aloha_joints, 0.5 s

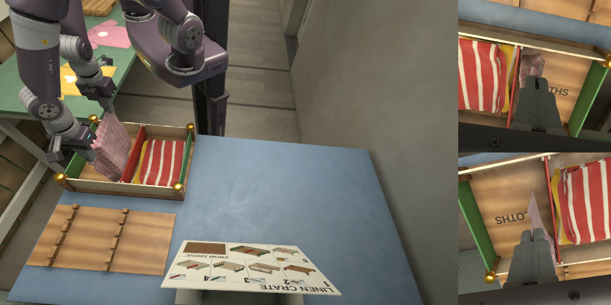R joints -47 39 11 101 -1 30 -3, 338 110 1079, 0 -1 -100, -77 64 0, 2. L joints 10 31 28 92 0 29 -140, 457 259 1060, 0 0 -100, 77 -64 1, 2. Torso joints 895. Base. Camera 343 782 1644, -37 -42 -83, -81 59 6
[0.173, 0.549, 0.488, 1.597, 0.006, 0.501, -2.439, 0.02, -0.824, 0.674, 0.183, 1.761, -0.009, 0.531, -0.046, 0.02, 0.895, 0.000, 0.000, 0.000]

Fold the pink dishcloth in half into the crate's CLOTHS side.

[0.174, 0.555, 0.493, 1.595, 0.004, 0.490, -2.440, 0.00, -0.827, 0.681, 0.187, 1.759, -0.008, 0.521, -0.042, 0.00, 0.895, 0.000, 0.000, 0.000]
